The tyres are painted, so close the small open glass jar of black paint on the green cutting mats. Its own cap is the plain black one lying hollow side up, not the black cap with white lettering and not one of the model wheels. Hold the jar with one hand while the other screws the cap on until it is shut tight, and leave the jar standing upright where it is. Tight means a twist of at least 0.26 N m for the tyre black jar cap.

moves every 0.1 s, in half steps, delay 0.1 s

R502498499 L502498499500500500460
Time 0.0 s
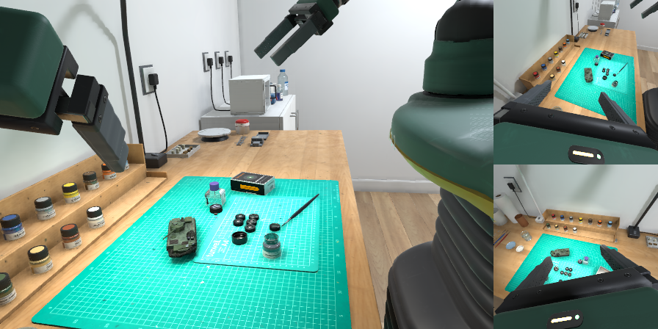C519 R509507436424564488476490597110e636457461 L456520321484558580598520505110e529440291

L507502510500500500460
L514510524499502498460
L527522545498504496460
L538536566497504495472
R503496501 L543544579497504495500
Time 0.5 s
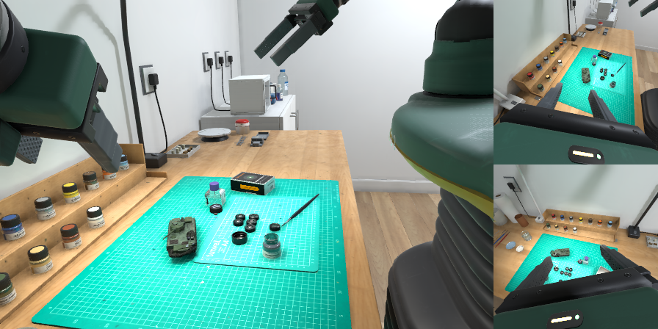C519 R508507436424564488476490597110e636456461 L460524328487559580598518503054e529439292

L544546583497506495500
L546548582497506495500
L545550580497504495500
L545550580497506495500
L543548581496506493500
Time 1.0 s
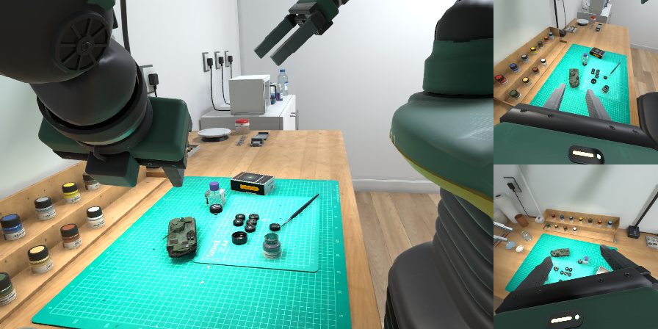C519 R509507437424564488476490597110e636457461 L471538350494561579599513498048e528438299

L543550581496504493500
L543552579497504495500
L542554578497504495500
L542556578497506495500
L539558577497506495500
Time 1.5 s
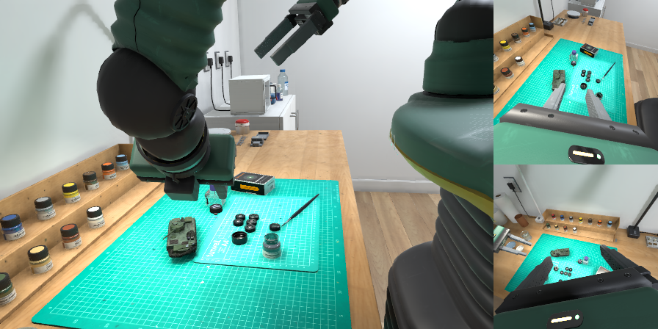C519 R509507437424564488476490597110e636456461 L482553372501563578600507493048e522443305

L537560573497504495500
L532560567497504495500
L526556556498504496500
L518546540498504496500
L509532522
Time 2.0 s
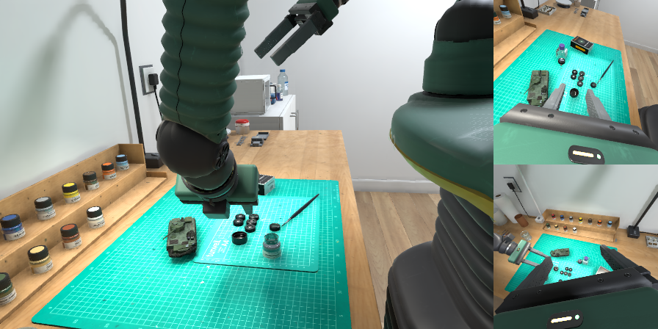C519 R509507437424564488476490597110e636457461 L491569390508564576599501488048e511455313

L505516509499500498500
hold
L501498497500500500500
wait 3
L502496499
L503494496
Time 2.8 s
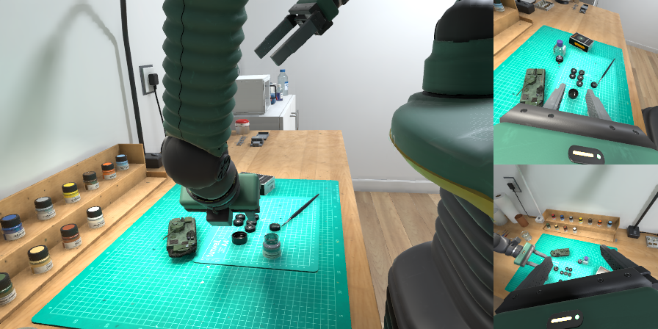C519 R509507437424564487476490597110e636457461 L491573393510564576599500487048e508459315

L503494496
hold
hold
L501506506
L503518514
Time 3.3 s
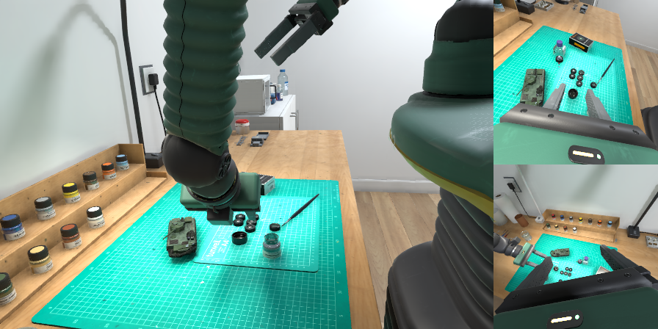C519 R509507437424564487476490597110e636457461 L491573392510564576599500487048e509458315

L503536523
L503548528
L503548523
L502540517
L503526510
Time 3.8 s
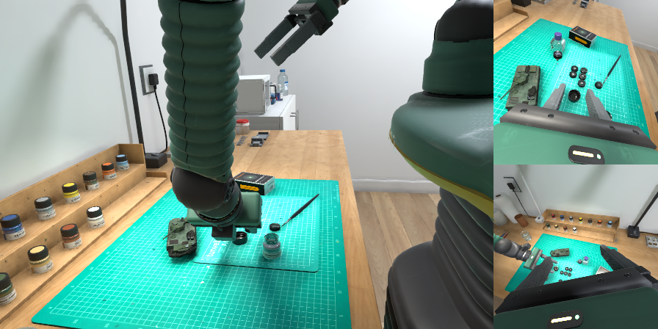C519 R509507437424564488476490597110e636457461 L492584399510564576599500487048e504468317

L502514504
L500504500
L502500499
hold
L501498497500500500478
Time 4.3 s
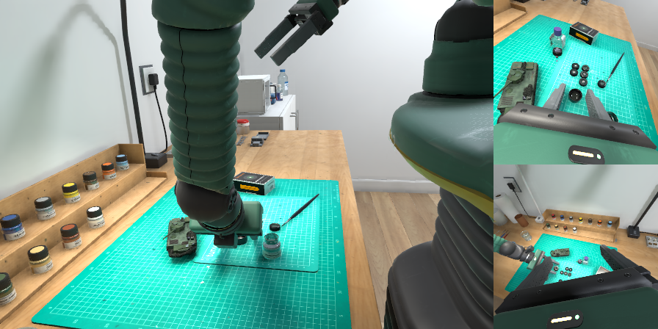C519 R509507437424564487476490597110e636457461 L492587400510564576599500487048e502473318

hold
hold
hold
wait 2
R493500499497498504460 L502488499
R482506500494496505460e485516523 L501480497
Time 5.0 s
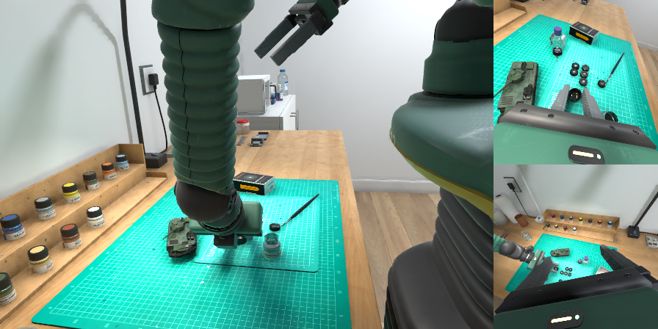C519 R509507437424564487476490597110e636457461 L492587400510564576599500487030e502473318

R470514499492494506460e471526540 L501472497501496493500
R462520499490494507461e462536549 L502464499503492483500
R456524498489494510500e457542549 L502460499504488473500
R457528495489494510500e458544546 L501460497506486468500
R461530489489494510500e458536537 L500460496508484467500
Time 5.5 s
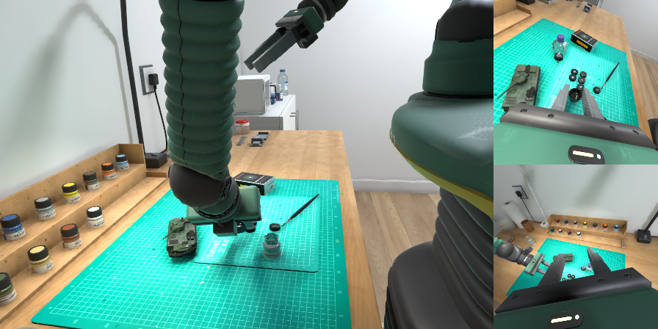C519 R500512437422558478471497596050e629465472 L492580400512562577599489493030e504467319

R464532482489494510500 L497460495506484468500
R469534478489494510500 L495460491505484466500
R472536476489494510500 L494460492505484466500
R478536471489494510500e464518518 L492460493508484467500
R485536465488494508500e471552526 L493462490508484467500
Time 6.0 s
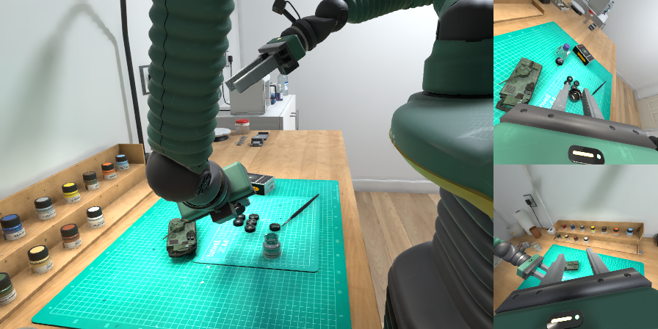C519 R490522433419549468465504594050e618472479 L491570399518554582591459507030e506464318

R489536461487494509500e481594532 L492464488505484466500
R494536461488494511500 L490464489505484466500
R497534459489494510500 L487464488506484468500
R498532456488494508500 L484466486506484468500
R501530453488494508500 L482468482506484468500
